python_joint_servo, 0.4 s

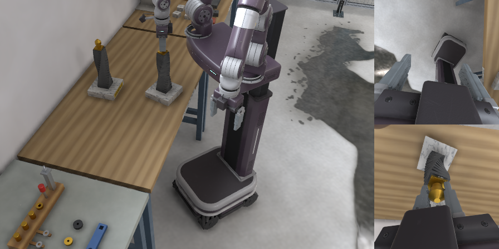R joints 7 -14 23 142 0 28 -156, 241 -209 290, 0 0 -100, 52 85 0, 29. L joints 35 6 10 124 0 39 -18, 302 358 322, 1 0 -100, 29 -96 0, 94. Torso joints 858. Base. Camera 928 1070 1224, -39 -59 -71, -85 53 2
right.servo_j([0.119, -0.240, 0.409, 2.484, 0.006, 0.486, -2.715])
right.gripper.move(0.029)
left.servo_j([0.614, 0.100, 0.181, 2.166, 0.006, 0.688, -0.321])
left.gripper.move(0.094)
torso.move(0.858)
base.move(0.000, 0.000, 0.000)

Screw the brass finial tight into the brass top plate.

right.servo_j([0.118, -0.242, 0.408, 2.485, 0.004, 0.487, -2.382])
right.gripper.move(0.019)
